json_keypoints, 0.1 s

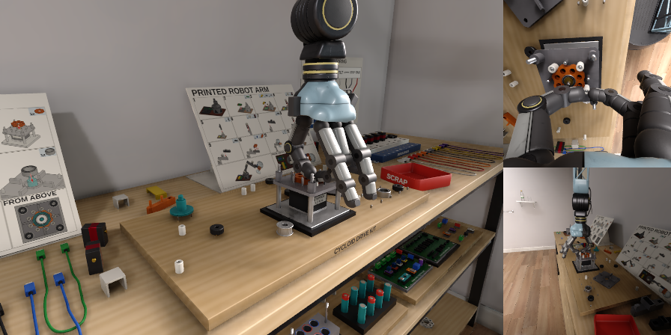R 461 327 109, -1 0 -100, -100 0 1, 4, tips 0 -16 158, 30 95 176, 0 12 160, -30 108 170. Camera 74 726 293, 80 -53 -29, -55 -83 -1
{"arm": {"points": [461.6, 326.5, 229.3, 472.4, 326.5, 109.2, 448.6, 326.5, 109.4], "thumb": [0.0, -15.5, 158.4], "index": [30.3, 95.5, 176.0], "middle": [0.0, 11.6, 160.5], "ring": [-30.3, 107.7, 170.5]}}

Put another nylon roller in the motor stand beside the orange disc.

{"arm": {"points": [462.1, 326.1, 229.2, 473.7, 326.2, 109.1, 448.2, 326.2, 109.3], "thumb": [0.0, -16.5, 158.4], "index": [30.3, 95.6, 175.9], "middle": [0.0, 12.5, 160.4], "ring": [-30.3, 108.5, 170.1]}}
